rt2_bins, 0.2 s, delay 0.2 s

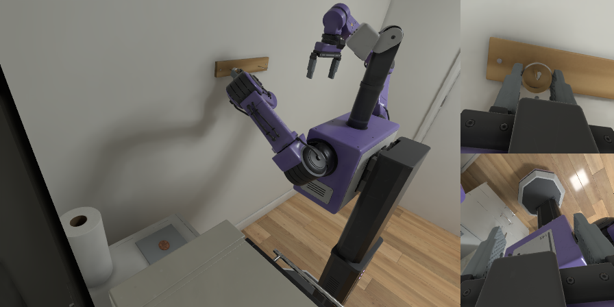R 300 -150 554, 0 0 -100, -42 -91 0, 94. L 631 0 495, 93 0 36, 0 -100 1, 40. Camera -217 851 787, 60 -61 -52, -67 -74 9

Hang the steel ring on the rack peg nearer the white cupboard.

0 128 128 128 128 128 128 0 128 128 124 128 128 128 174
